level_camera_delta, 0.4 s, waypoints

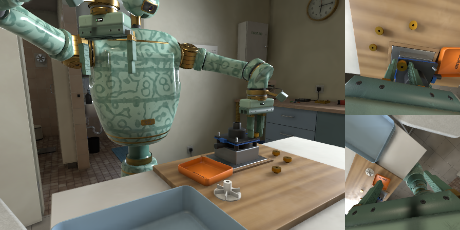R -155 -28 519, 0 100 0, -97 0 23, 110. L 284 191 710, 0 100 0, -91 -1 -41, 30. Base. Camera 309, 0 17 99, 100 2 0

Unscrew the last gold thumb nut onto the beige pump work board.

R500500500 L500500501499602499500 B500500500
